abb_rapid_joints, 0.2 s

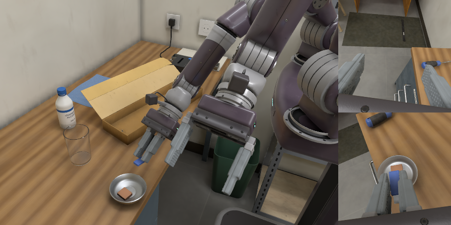R joints -45 47 41 58 119 26 39, 434 299 108, 22 75 -63, 96 -28 0, 17. L joints 32 -7 26 143 62 -42 160, 246 462 292, 14 78 -61, 98 -17 0, 93. Torso joints 755. Camera 188 767 615, 29 -77 -57, -92 -39 6
T_ROB_R: MoveAbsJ [-44.5,47.5,41.0,57.7,119.4,26.0,38.5], vmax, fine, tool0;
T_ROB_R: g_MoveTo 16.9;
T_ROB_L: MoveAbsJ [32.3,-7.0,25.7,143.0,61.7,-41.8,159.8], vmax, fine, tool0;
T_ROB_L: g_MoveTo 92.6;
Set_torso [754.5];

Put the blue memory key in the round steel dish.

T_ROB_R: MoveAbsJ [-44.5,47.5,41.0,57.7,119.4,26.1,38.5], vmax, fine, tool0;
T_ROB_R: g_MoveTo 0.0;
T_ROB_L: MoveAbsJ [32.3,-7.0,25.7,142.9,61.6,-41.7,159.8], vmax, fine, tool0;
